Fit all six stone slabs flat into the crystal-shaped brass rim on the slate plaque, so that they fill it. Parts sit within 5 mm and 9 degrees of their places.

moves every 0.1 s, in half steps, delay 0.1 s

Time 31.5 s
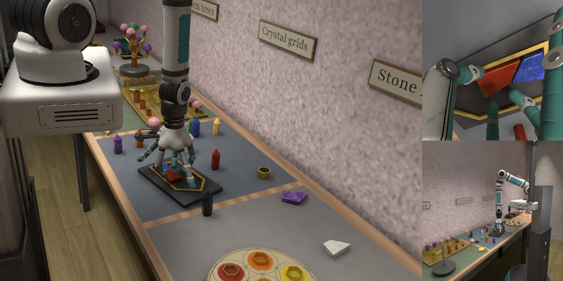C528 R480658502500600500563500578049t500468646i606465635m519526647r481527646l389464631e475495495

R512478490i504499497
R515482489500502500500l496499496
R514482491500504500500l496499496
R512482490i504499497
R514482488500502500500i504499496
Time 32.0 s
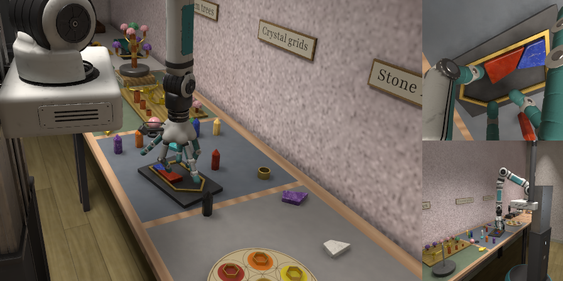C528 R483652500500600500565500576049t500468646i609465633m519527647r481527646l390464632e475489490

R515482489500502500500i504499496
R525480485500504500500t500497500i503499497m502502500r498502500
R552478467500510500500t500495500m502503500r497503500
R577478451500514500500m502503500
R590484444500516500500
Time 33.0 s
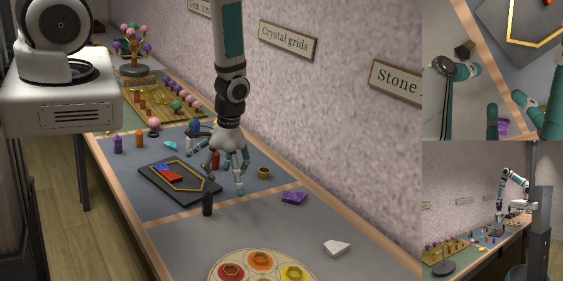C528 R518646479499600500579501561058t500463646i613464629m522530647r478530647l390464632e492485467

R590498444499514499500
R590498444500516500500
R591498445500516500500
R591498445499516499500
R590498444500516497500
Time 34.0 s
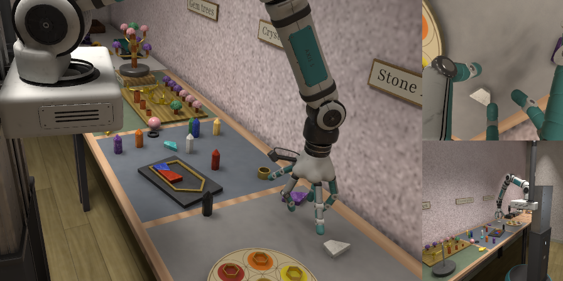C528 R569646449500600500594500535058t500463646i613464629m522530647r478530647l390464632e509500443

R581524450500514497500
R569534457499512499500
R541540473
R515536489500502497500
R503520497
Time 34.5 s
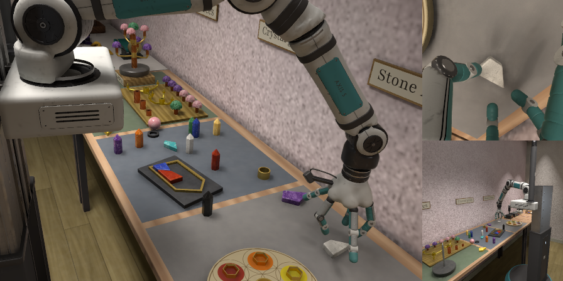C528 R587655438499600500597501525058t500463646i613464629m522530647r478530647l390464632e516518435

hold
hold
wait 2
R497498500
R497498503
hold
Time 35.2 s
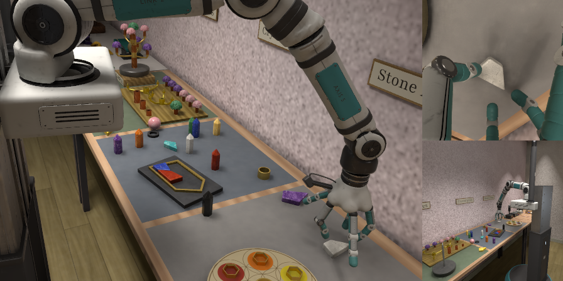C528 R587657438501600500597499525058t500463646i613464629m522530647r478530647l390464632e517520435

hold
hold
R496510496
R491522495
R493534496
R497538497m499499500r501499500l497499497
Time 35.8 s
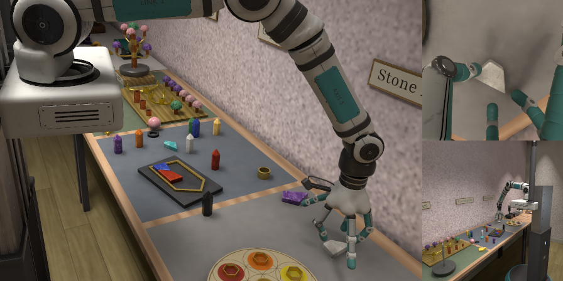C528 R586659438500600500597500525058t500463646i613464629m522530647r478530647l390464632e517522435

R497534497
R497524497500500500500t500505498i498501502m497495498r504496498l499499499
R499510499t500502500i500499500m500499500r501499500l498499498
Rt500503499i499500501m498497499r502498499
Rt500507498i496501504m496494498r504494498l501501501
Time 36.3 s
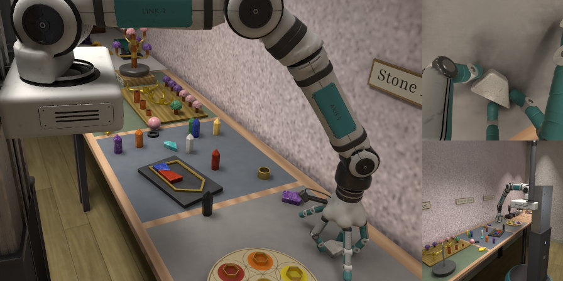C528 R586667438500600500597500525051t500465645i612464630m520527646r480527646l389464631e518528435

Rt500500501i500500499m499499501r501499501l498500498
Rt500502502i501500499m498498501r502498501
Rt500498501m500501501r499501501
Rt500507498i498501502m495494498r504494498l499499499
Rt500513494i494502505m493490495r507490495l502500502
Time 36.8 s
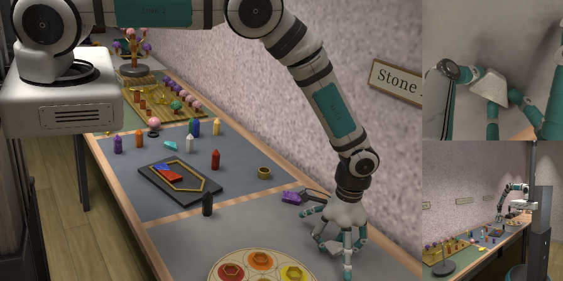C528 R586667438500600500597500525046t500468646i612464630m518525646r482525646l390465632e518528435

Rt500514495m492490495r508490495l505501504
Rt500513495i494502505m492490495r508490495l507502506
Ri494502505l506502505
Ri494502505l506502504
Ri494502504
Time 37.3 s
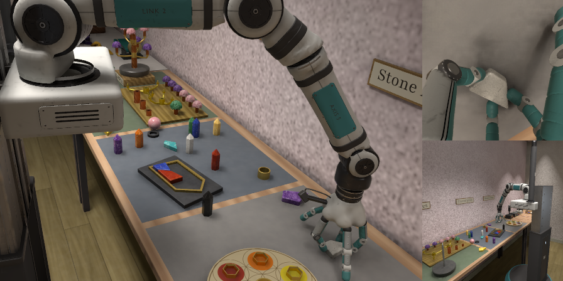C528 R586667438500600500597500525042t500471645i605466636m517523646r483523645l396466637e518528435

Ri494502504r508491496l503501502
R497486500i494502504l505502503
R496466499i493502504l506502503
R489440503500504500500
R478418512500510500500r508491495l504501502
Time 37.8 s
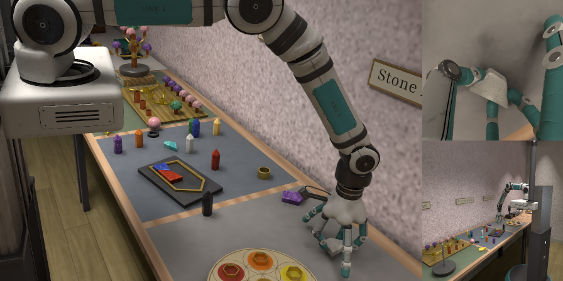C528 R586664438500600500597500525042t500471645i596469642m517523646r483523646l404469642e517525435

R459412527500518500500i497501501l505502502
R438424541500528500500
R423446552500536500500i497501501
R415466558501538501500
R411480559500540503500
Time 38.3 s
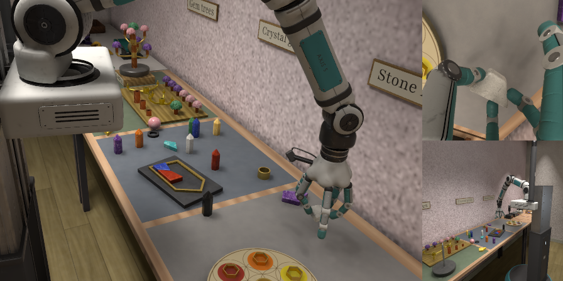C528 R573645446501600500600499504042t500471645i590471644m517523646r483523646l411471645e510501440

R409490561500542503500
R408496562501542501500
R409496561500542500500
R409496561500542500500
R408498559501542501500
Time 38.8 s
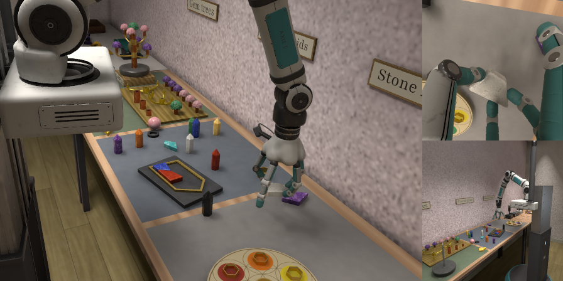C528 R548642464500600499594499465042t500471645i589471645m517523646r483523646l411471645e501489451

R408500559501542501500
R411498559501542501500
R411498559501542501500m491491495r509492495
R409500558500542500500
R408506559500542500500
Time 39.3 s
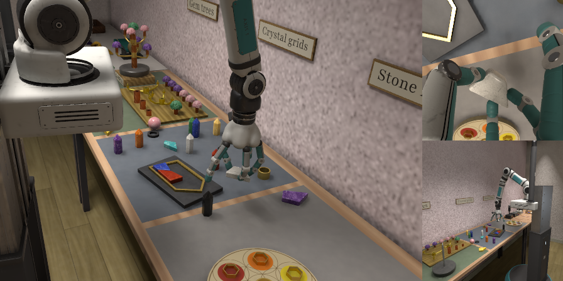C528 R523642481500600500572500431042t500471645i589471645m517523646r483523646l411471645e492484464

R411512559501542501500
R415524555501540501500
R423542549503536500500
R444552535500526500500
R471550517500514500500
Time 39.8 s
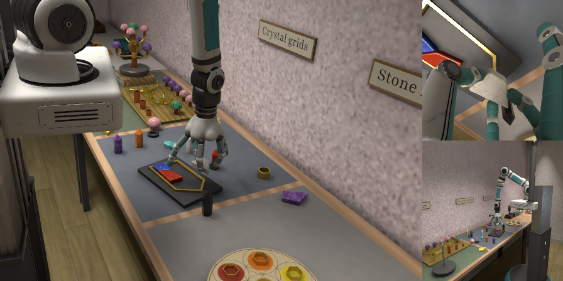C528 R500648497500600500542500409042t500471645i589471645m517523646r483523646l411471645e482486481

R490536505
hold
hold
hold
R497498497
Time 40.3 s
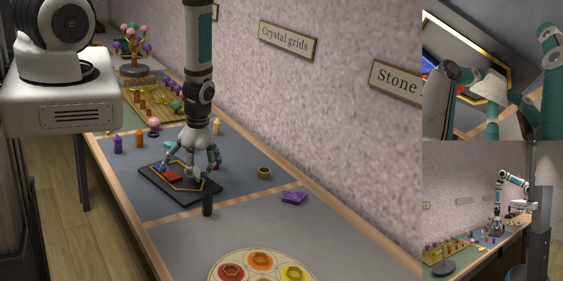C528 R496656500500600500536500407042t500471645i589471645m517523646r483523646l411471645e483493487

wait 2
R500498497
hold
R498498496
hold
R500498497
hold
R500504497
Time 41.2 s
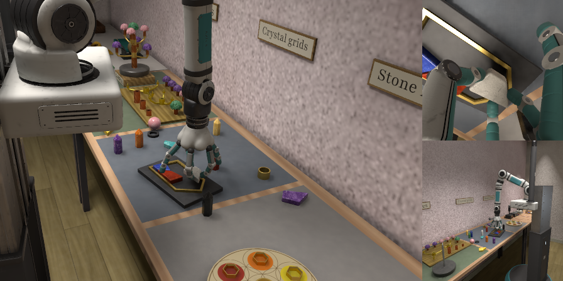C528 R496656499500600500536500407042t500471645i589471645m517523646r483523646l411471645e483493487

R501512496501500501500
R501514496
R501512499
R499512499
R497510497r510491494
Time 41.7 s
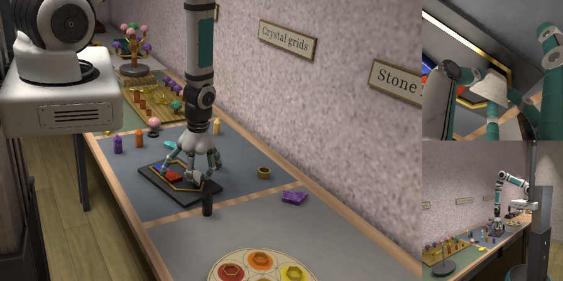C528 R496660499500600500536500407042t500471645i589471645m517523646r483523646l411471645e485496487

R498508496
R500506497
hold
hold
hold
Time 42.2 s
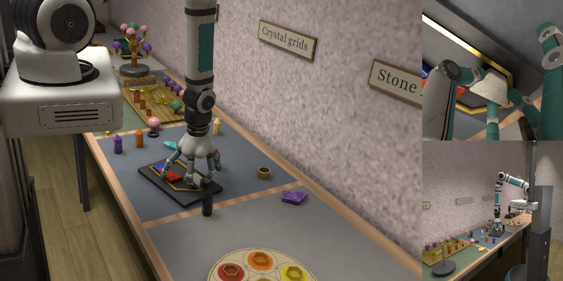C528 R496662499500600500536500407042t500471645i589471645m517523646r483523646l411471645e486499488

R499498499
Rt500509496m492493496r507494496
Rt500503499m497498499r502498499
R501498499t500499500m501500500r500501500
hold
Rt500499500m500501500r500501500
Rm500501500
Rt500498500i502500499m501503500r499502500l498499499
hold
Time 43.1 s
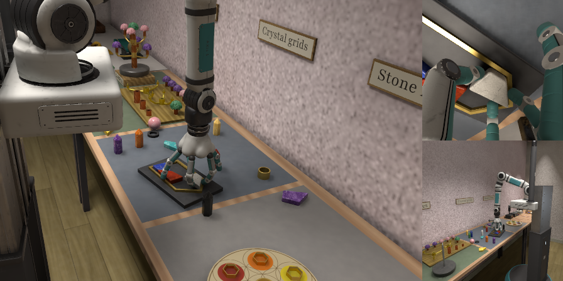C528 R497662499500600500536500407046t500468646i589471645m519524646r482525646l411471645e486499488

Rt500499500
Ri503499498r499501500l497499499
Rl497499499
Ri502499499
R497496497
R497478497i504498498l496499498
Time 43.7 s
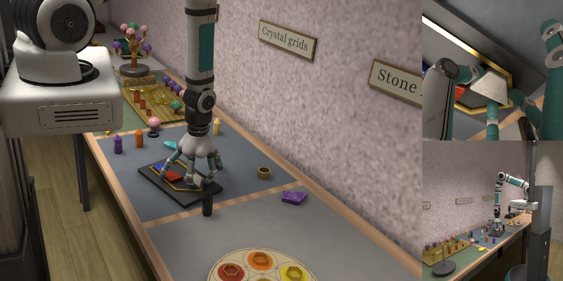C528 R497662499500600500536500407050t500467646i593470643m520527646r481527646l407470643e486499488

R493460499500498500500t500499500i509497494m501501500r499501500l489496493
R477444517500488500500i512496493l487496491
R459436539500478500500t500497500i511496493m501502500r498502500l488496491
R442448558500468500500i509497493m501502500r498502500l490497492
R432468568500460500500i507498494
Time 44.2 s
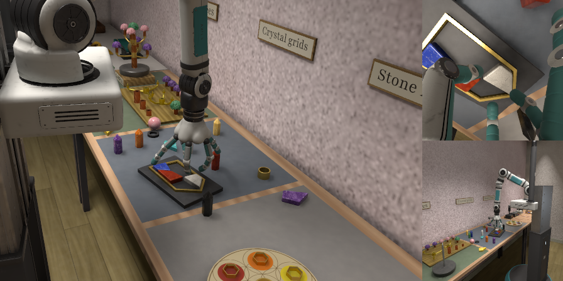C528 R492651503500600500544500410052t500466646i605466636m520528646r480528646l395466635e478488487

R427482571499458501500
R427490574500458500500l498499498
R427494574501458501500
R425498573501458501500
R427498574501458501500i501500499
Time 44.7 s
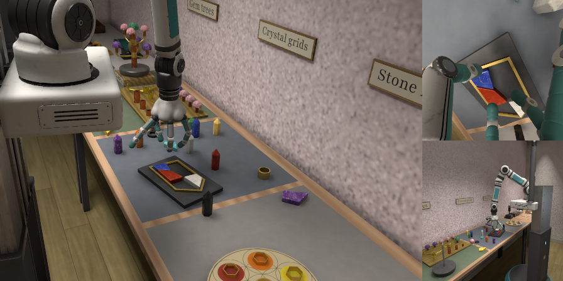C528 R472646524500600499575499434056t500464646i612464630m521529646r478529646l388463630e460486497

R425498573501458501500
R425498573501458501500
R427498574500456500500
R428498573500456500500
R427498574501458501500
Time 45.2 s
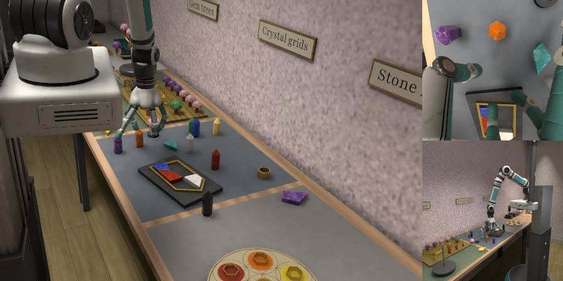C528 R452646545500600499596499470056t500464646i613464629m521529646r478529646l388463629e444490505

R425498573501458501500
R428498573501458501500
R428500573501458501500
R427500574501458501500
R427504574501458501500
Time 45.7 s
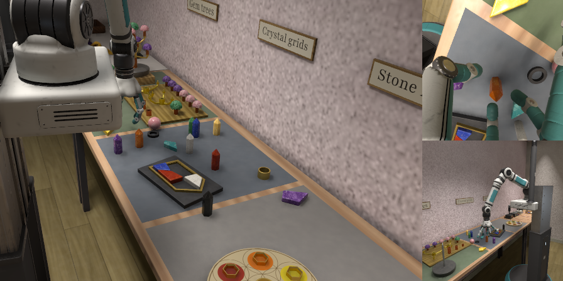C528 R432646566500600499599500511056t500464646i613464629m521529646r478529646l388463629e431498511

R428510573501458501500
R434522567500460500500
R440532559500466500500
R461540537501478501500
R484538515501490501500
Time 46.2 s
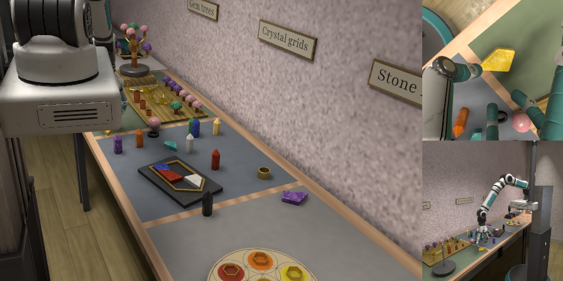C528 R412651586501600499588500548056t500464646i613464629m521529646r478529646l388463629e420514517

R497522503
R500504500503500500500
hold
hold
hold
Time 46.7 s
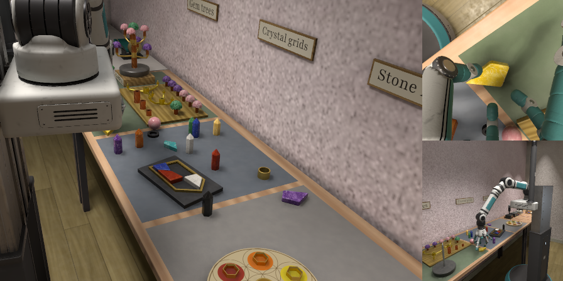C528 R410657588500600500586500552056t500464646i613464629m521529646r478529646l388463629e419520518

hold
R503498497
R504498498
hold
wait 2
R500510497
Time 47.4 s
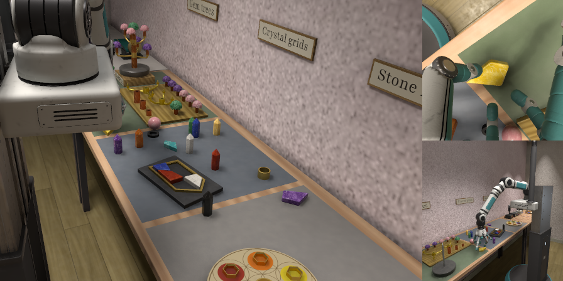C528 R411657588500600500586500552056t500464646i613464629m521529646r478529646l388463629e419520518

R499524499
R499534499
R499536499m499499500r501499500
R500532497
R500524497t500505499i497501503m497496499r503496499l502501502
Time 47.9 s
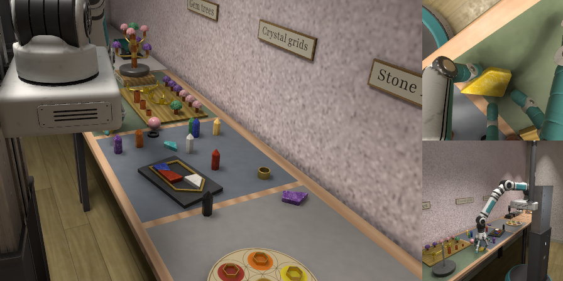C528 R410665588500600500586500552056t500464646i613464629m521529646r479529646l388463629e419526519

Rt500501500i500499500m500499500r501499500l499500500
R501502499t500503499i499500501m498497499r502497499l501500501
Rt500499501i501499499m500500501r500500501l499500499
Rt500502501m498498501r502498501
Rt500505501m496495501r504495501
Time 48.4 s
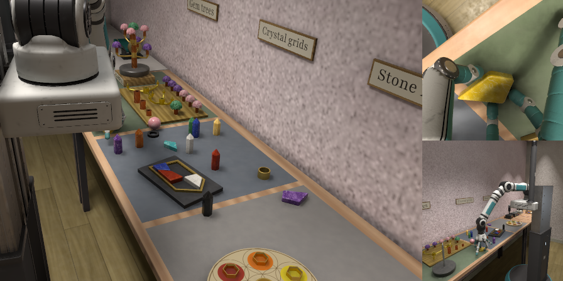C528 R410667588500600500586500552050t500466646i613463629m519526646r480527646l389464631e419529520

Rt500509500r506492500
Rt500504501m497495500r503495500
Rt500502499m498497498r502498498
Rt500507496i498501502m495493496r505494496l500500499
Rt500514493i495502505m492490494r508490494l503501502
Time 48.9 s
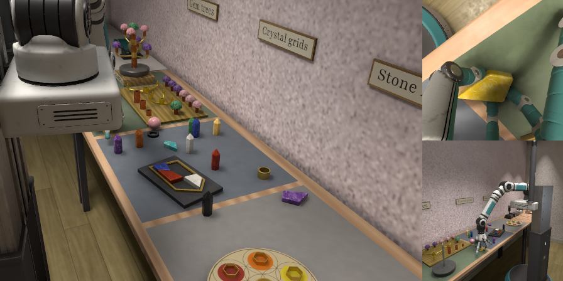C528 R410667588500600500586500552042t500470647i613463629m517523647r483523647l390464632e419529520

Rt500515493i493503506m491489494r509488494l505502504
Rt500515493i493502506l505501504
Ri494502505m491489494l503501502
Ri494502505l502500501
Ri494502504
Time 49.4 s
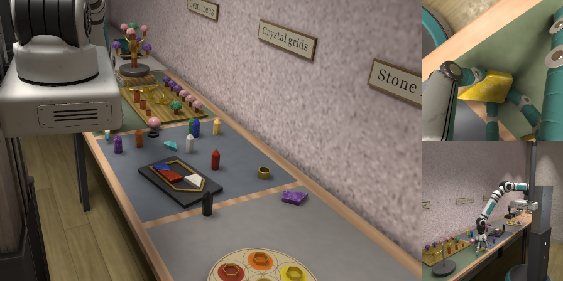C528 R410668588500600500586500552040t500472646i605466636m517522647r483522647l400467640e419529520

R500492497
R500476497
R503454494i496501502l497499498
R512428484500496500500i495502503
R524412471500492500500i494502503
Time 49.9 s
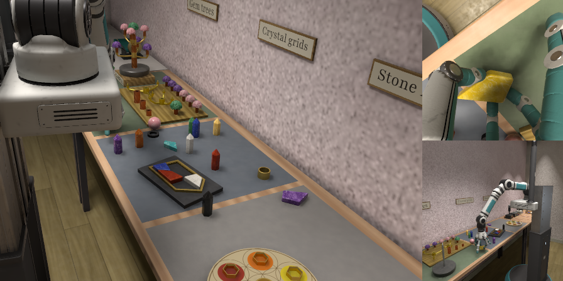C528 R411661587500600500585500552040t500472646i598468641m517522647r483522647l404468642e419524519

R539418452500486500500i495502503
R552434434499480501500
R563454422497478500500i496501502r509489494
R566472416499476499500
R568486413500476500500
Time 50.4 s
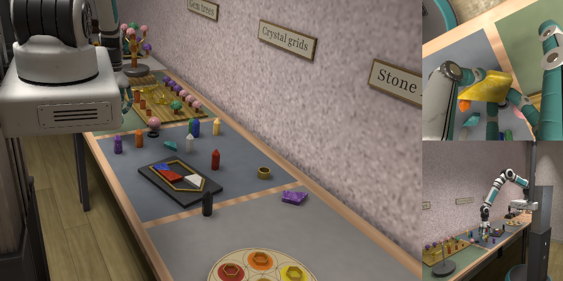C528 R424643571500600500576500565040t500472646i591471645m517522647r483522647l403468642e426500512

R568492413500476500500
R568496413499474499500
R568498413499474499500
R568498413499476499500
R568498413499476499500
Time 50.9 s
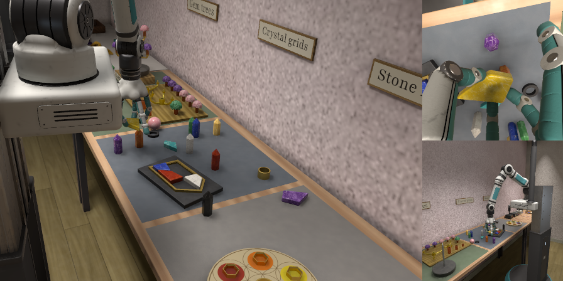C528 R443642548500600500558500582040t500472646i590471645m517522647r483522647l403468642e437488505

R568498413500476500500
R568498413500476500500
R568498413499474499500
R568498413499474499500
R568498413500474500500
